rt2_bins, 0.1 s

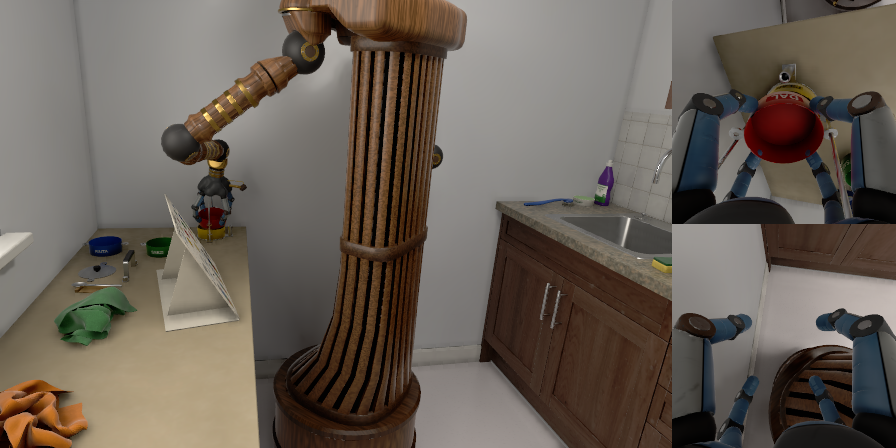R 39 -340 651, -37 -43 -83, -20 90 -38, 126, tips 0 -73 179, 73 0 179, 0 73 179, -73 0 179. L 595 153 892, 23 -6 -97, -97 10 -23, 104, tips 0 61 178, 62 0 178, 1 -62 178, -62 0 178. Base. Camera -817 1411 1447, 52 -80 -30, -83 -55 5

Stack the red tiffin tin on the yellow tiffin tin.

0 128 128 128 128 128 128 90 128 128 128 128 128 128 128 128 128 128 128 128 128 128 129 134 135 128 140 128 128 128 128 128 128 128 128 128 128 128 128 128 128 128
